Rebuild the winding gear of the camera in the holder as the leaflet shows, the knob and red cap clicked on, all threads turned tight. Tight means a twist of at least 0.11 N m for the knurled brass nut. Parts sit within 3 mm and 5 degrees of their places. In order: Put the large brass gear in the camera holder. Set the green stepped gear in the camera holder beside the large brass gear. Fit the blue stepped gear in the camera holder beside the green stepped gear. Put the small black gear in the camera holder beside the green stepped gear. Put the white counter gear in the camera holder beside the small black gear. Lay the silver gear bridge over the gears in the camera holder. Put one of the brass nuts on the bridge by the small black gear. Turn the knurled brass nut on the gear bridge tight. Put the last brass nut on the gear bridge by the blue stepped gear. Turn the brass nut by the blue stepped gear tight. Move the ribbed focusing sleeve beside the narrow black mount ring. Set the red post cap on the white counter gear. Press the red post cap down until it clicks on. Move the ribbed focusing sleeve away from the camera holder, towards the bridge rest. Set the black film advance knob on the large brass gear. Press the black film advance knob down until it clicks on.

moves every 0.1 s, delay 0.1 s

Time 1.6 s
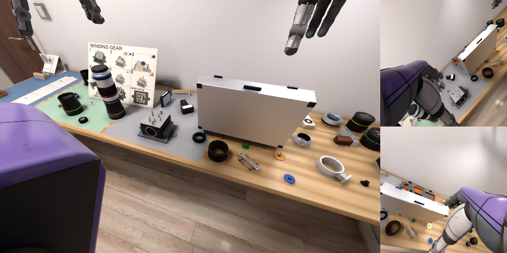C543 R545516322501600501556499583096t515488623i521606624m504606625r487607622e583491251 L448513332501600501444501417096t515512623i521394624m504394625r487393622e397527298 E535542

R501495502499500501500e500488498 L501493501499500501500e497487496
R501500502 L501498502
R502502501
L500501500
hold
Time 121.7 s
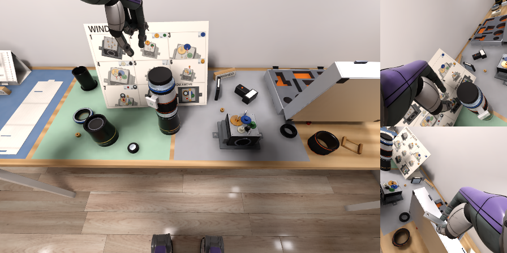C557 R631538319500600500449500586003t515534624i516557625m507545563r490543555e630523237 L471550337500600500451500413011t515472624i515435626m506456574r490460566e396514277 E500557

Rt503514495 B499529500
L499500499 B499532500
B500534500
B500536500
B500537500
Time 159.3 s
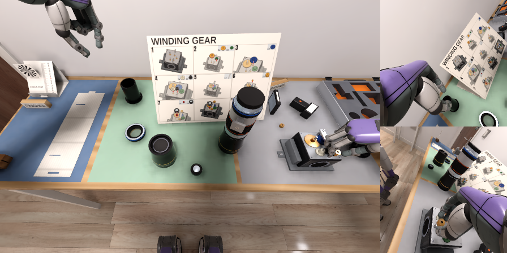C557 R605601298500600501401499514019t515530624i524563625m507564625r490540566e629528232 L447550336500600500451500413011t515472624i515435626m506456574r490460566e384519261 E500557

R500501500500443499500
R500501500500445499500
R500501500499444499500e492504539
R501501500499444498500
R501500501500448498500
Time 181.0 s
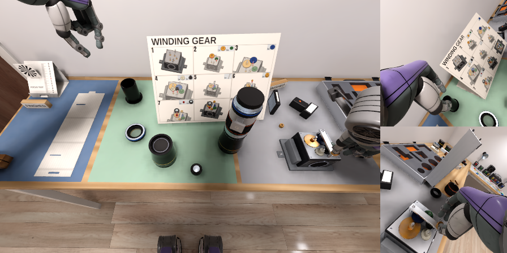C557 R605602298500600500591500542022t517527624i524564625m506564625r490540566e630530233 L447550336500600500451500413011t515472624i515435626m506456574r490460566e384519262 E500557

R499501499500441500500t499499501e495495433
R499500499500442501500t497505500
R500500498500448500500t497507499
R500501499500452500500e494485477
R500500500501461501500
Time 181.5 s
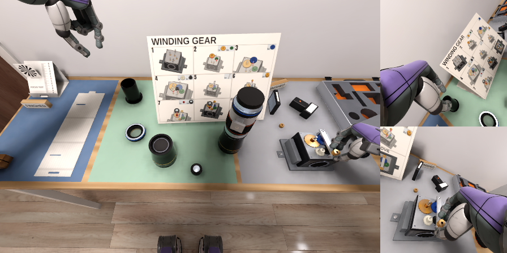C557 R605602297501600498514501599020t515529624i524564625m506564625r490540566e627524209 L447550336500600500451500413011t515472624i515435626m506456574r490460566e384519262 E500557

R502499501501469501500
R502499500501474501500e501476509
R501500500501475501500
R501500501500475500500e502488513
R500500501500474500500
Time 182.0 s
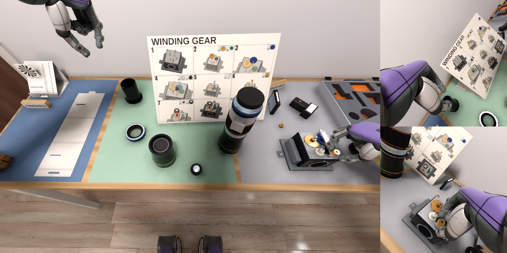C557 R605602297500600500468500595020t515529624i524564625m506564625r490540566e627515214 L447550336500600500451500413011t515472624i515435626m506456574r490460566e384519262 E500557

R500500500500472500500
R499500500501471500500
R499500500500469501500
R500500500500459500500
R500500501500448500500
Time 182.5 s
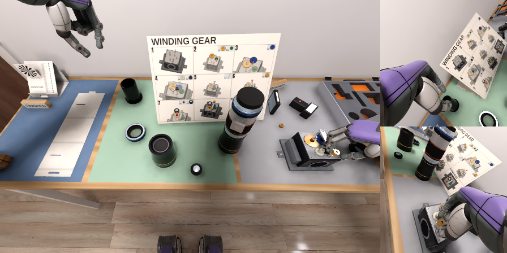C557 R605602298500600500423500564020t515529624i524564625m506564625r490540566e629523220 L447550336500600500451500413011t515472624i515435626m506456574r490460566e384519262 E500557

R500500501500442500500
R500500501500441500500
R500500500500443499500
R501501500499444499500
R501501500499454499500
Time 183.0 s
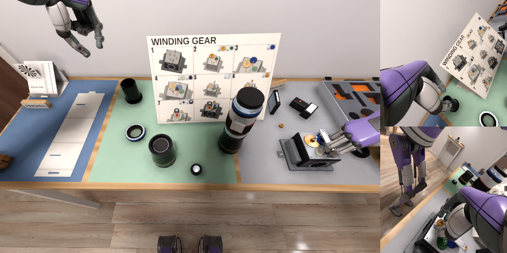C557 R605602298499600501407500463020t515529624i524564625m506564625r490540566e628531244 L447550336500600500451500413011t515472624i515435626m506456574r490460566e384519262 E500557

R500502501500467499500
R500502500500482499500
hold
hold
Rt500502500i500498500m500497500
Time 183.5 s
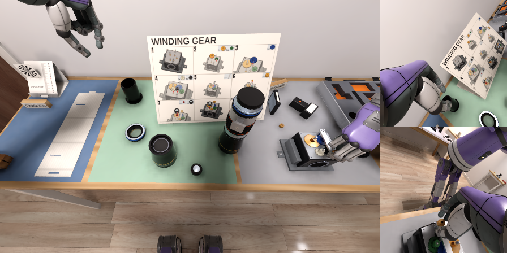C557 R605602298499600500429500429020t515529624i524564625m506564625r490540566e627534249 L447550336500600500451500413011t515472624i515435626m506456574r490460566e384519262 E500557

R500500500t500504500i500496500m500495500
R500500500500501500500i500496500m500495500
R500500500500502500500t500504500i500496500m500495500
R500500500500504500500t500504500i500496500m500495500
R500500500500506500500t500499500i500495500m500500499
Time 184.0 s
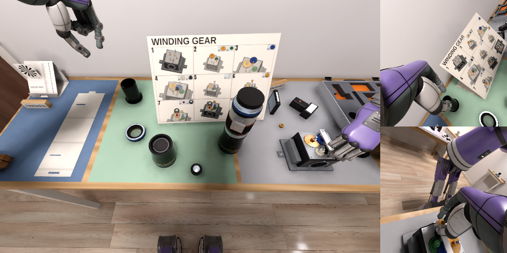C557 R605602298499600500427500432010t515533625i524559625m506558626r490540566e627533249 L447550336500600500451500413011t515472624i515435626m506456574r490460566e384519262 E500557

R501500500500510500500t500504498i499498499m500497498
R501500500500516500500t501515495i498495497m500493496r500500498
R500500500500524500500t502519494i498493497m499490496r500500497
R500500500500531500500t502516494
R500500500500533500500r500500497
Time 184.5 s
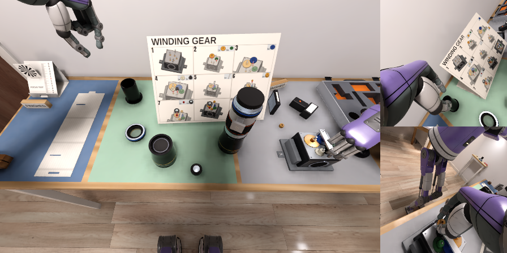C557 R605602298500600500405500468007t513536623i524558625m506557625r490541563e628531242 L447550336500600500451500413011t515472624i515435626m506456574r490460566e384519262 E500557

R500500500500533500500r500500497
R500500500500534500500t505517494i498492497m500491496
R500500500501532500500t507519493i498491496m500490495r500501497e502491473
R500499500501526500500t508522492i498490496m500488494
R500499500500519500500t508523491r500501497
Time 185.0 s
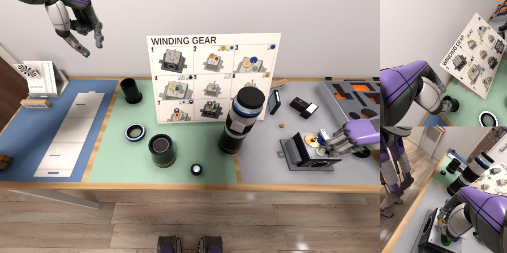C557 R605601297500600500403500523006t512536623i524557625m506557625r490542558e630525229 L447549335500600500451500413011t515472624i515435626m506456574r490460566e384519261 E500557

R500500500500511500500i497490496
Rt509522491i497489496r500501498
hold
hold
R499499500500498500500t508517494i498492497m499491496
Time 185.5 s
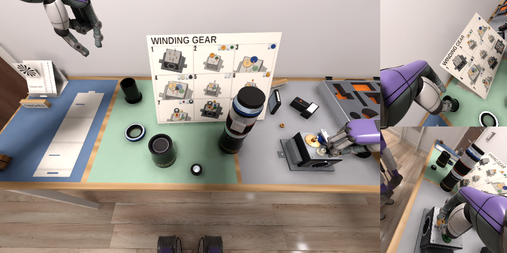C557 R605601297500600500404500529005t511537623i524557625m506557625r490543556e629524226 L447549335500600500451500413011t515472624i515435626m506456574r490460566e384518261 E500557

R499499500500494500500t503506499i499497499m500497499
R500499500500485500500t500499500i500501500m500501500
R500499500500476500500t500499500i500502500m500502500
R500500500500466500500t500499500i500502500m500502500
R500500500500459500500t500499500i500502500m500502500
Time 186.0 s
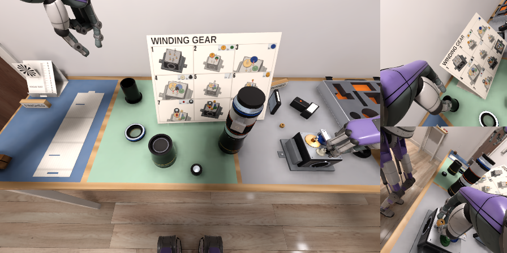C557 R605601297500600501400500494011t511534624i524559625m506559625r490543556e629528234 L447549335500600500451500413011t515472624i515435626m506456574r490460566e384518261 E500557

R500499501500457500500t500497500i500503500m500504500e497510534
R500499500500458499500t500497499
R500500501500464499500r500500501
R500503500499474499500t502499500i500501500r500498505
R501501500499487499500t503499501m500501500r500499505
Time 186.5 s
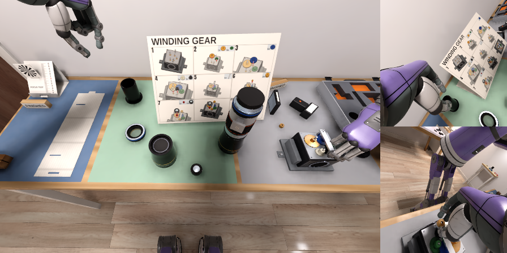C557 R605602298499600501427500432017t511531623i524562625m506563625r490542558e627533249 L447550336500600500451500413011t515472624i515435626m506456574r490460566e384519261 E500557

Ri499501500r500499506
R500500500500500500500t502500501r500499505
Rr500499504
Rt501502500i500498500m500497500
Rt501505500i500496500m500495500r500500501
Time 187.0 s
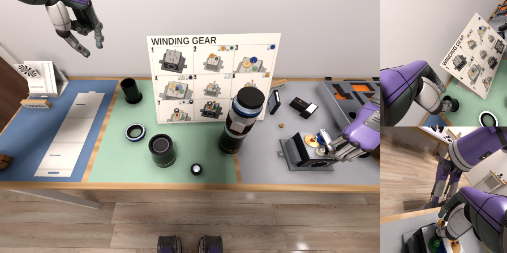C557 R605602298500600500430500429018t514530624i523563625m506563625r490540565e627533250 L447550336500600500451500413011t515472624i515435626m506456574r490460566e384519262 E500557

R500500500500501500500i500496500m500495500r500500501
R500500500500502500500t500504500i500496500m500495500
R500500500500502500500t500499500i500495500m500500499
R500500500500503500500t500501500i500499500m500498499
R500500500500505500500t501511497i499497499m500494498r500500499
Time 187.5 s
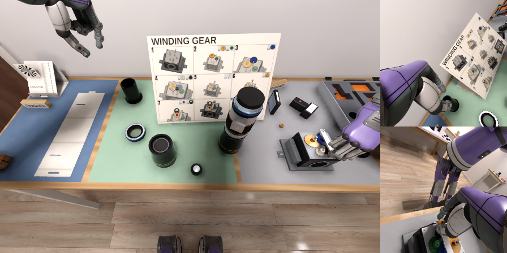C557 R605602298500600500427500431011t515533625i524558626m506560625r490540566e627533249 L447550336500600500451500413011t515472624i515435626m506456574r490460566e384519262 E500557

R500500500500511500500t502519493i498494497m500491496r500500497
R500500500500517500500t502516494
R500500500500524500500t502517494i499493497m499491496r500500497
R500500500500530500500r500500497
R500500500501533500500t503518494
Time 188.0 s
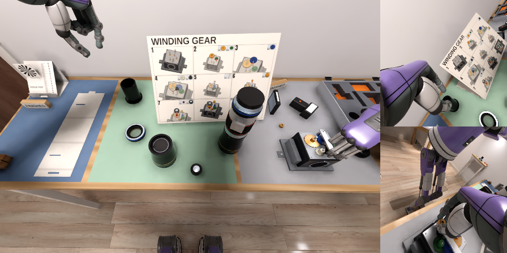C557 R605602298500600500408500462007t513536624i524557625m506558625r490540562e628531242 L447550336500600500451500413011t515472624i515435626m506456574r490460566e384519262 E500557

R499500500501534500500t505516494r500500497
R499500500500533500500t506517494i498493497
R499499500500532501500t508518493i498492497m500491496r500501497
R499499500501526501500t509521492i498491497m500490495
R499500499500519500500t510523491i497489496r500501498
